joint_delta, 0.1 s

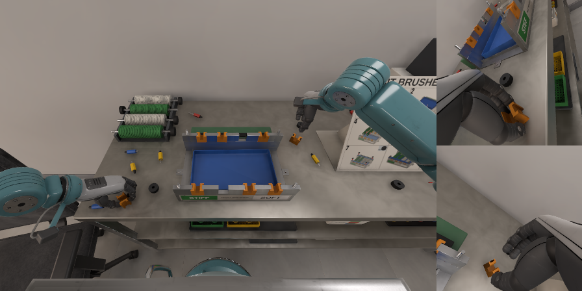R joints 58 48 -45 116 38 -96 59, 524 -261 993, 0 0 -100, 98 -22 0, 36, tips 15 21 125, 21 72 125, 4 72 125. L joints 94 89 -123 133 65 -27 -2, 326 279 866, 0 0 -100, -63 78 0, 20, tips 15 -28 124, 21 -63 125, 4 -63 126. Torso joints 309. Base. Head 0 52. Camera 143 0 1358, 62 0 -78, 0 -100 0

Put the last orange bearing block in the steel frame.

R500500500500500500500499t500500500i500499500m500500500 L500500500500500500500483t500497500i500504500m500504500 B500500500
